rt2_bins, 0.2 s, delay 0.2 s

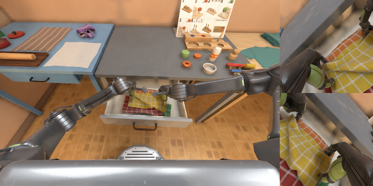R 444 -144 755, -6 0 -100, 99 11 -6, 64, tips 15 8 125, 24 86 126, 6 87 125, -10 40 66, -22 39 59. L 481 45 753, -3 0 -100, -98 19 3, 33, tips 15 -14 125, 15 -80 125, 6 -44 74, -10 -41 66, -21 -39 59. Base. Head 0 54. Camera 95 -1 1308, 58 0 -81, 0 -100 0

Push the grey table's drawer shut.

0 129 128 129 128 128 128 58 128 128 128 128 128 128 128 128 128 128 128 128 128 128 128 128 128 130 128 128 128 138 128 128 128 128 128 128 128 128 128 128 128 128 128 128 128 128 128 128 128 128
